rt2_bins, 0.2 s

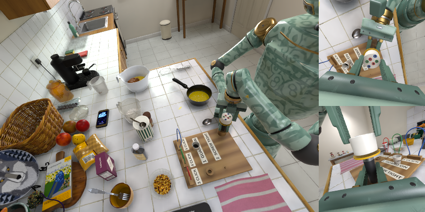R 466 127 75, 56 83 0, 83 -56 0, 23. L 458 114 160, 0 0 -100, -84 54 0, 46. Base. Camera 761 453 736, -3 -66 -75, -96 22 -16

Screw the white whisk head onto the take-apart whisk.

0 128 128 128 128 128 128 255 128 128 128 128 128 128 120 128 128 128
